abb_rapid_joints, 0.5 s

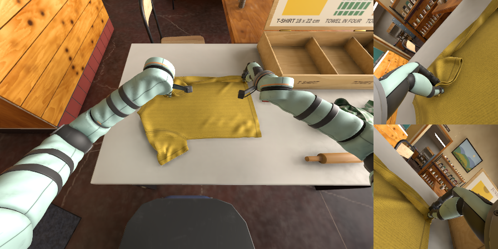R joints 51 59 -41 110 29 -68 85, 647 -235 794, 45 0 -90, 90 1 45, 0, tips 13 32 106, 18 43 106, 5 42 105. L joints 63 28 -40 104 62 -122 104, 581 65 779, 0 0 -100, -100 -9 0, 0, tips 12 -31 105, 17 -42 105, 4 -39 106. Torso joints 128. Base. Head 0 46. Camera 218 -1 1211, 46 0 -89, 0 -100 0
T_ROB_R: MoveAbsJ [51.1,59.1,-40.5,109.7,29.0,-68.4,85.2], vmax, fine, tool0;
T_ROB_R: g_MoveTo 0.0;
T_ROB_R: Set_thumb [12.7,32.2,105.7];
T_ROB_R: Set_index [17.6,42.7,105.7];
T_ROB_R: Set_middle [5.0,42.4,105.0];
T_ROB_L: MoveAbsJ [63.0,27.7,-39.9,103.7,61.6,-122.1,103.5], vmax, fine, tool0;
T_ROB_L: g_MoveTo 0.0;
T_ROB_L: Set_thumb [12.3,-31.1,105.1];
T_ROB_L: Set_index [17.0,-42.0,105.4];
T_ROB_L: Set_middle [3.8,-39.3,106.2];
Set_torso [128.4];
Set_base [0.0,0.0,0.0];
Set_head [-0.1,45.9];

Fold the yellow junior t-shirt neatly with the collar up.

T_ROB_R: MoveAbsJ [50.7,59.2,-40.3,110.0,28.2,-68.2,85.5], vmax, fine, tool0;
T_ROB_R: Set_thumb [17.1,66.9,87.7];
T_ROB_R: Set_index [15.7,21.8,94.6];
T_ROB_R: Set_middle [4.0,32.7,99.5];
T_ROB_L: MoveAbsJ [62.6,27.9,-40.0,105.1,61.1,-122.7,104.2], vmax, fine, tool0;
T_ROB_L: Set_thumb [13.7,-47.9,99.3];
T_ROB_L: Set_index [16.2,-31.4,101.5];
T_ROB_L: Set_middle [4.2,-32.7,102.6];
Set_base [0.0,0.2,0.0];
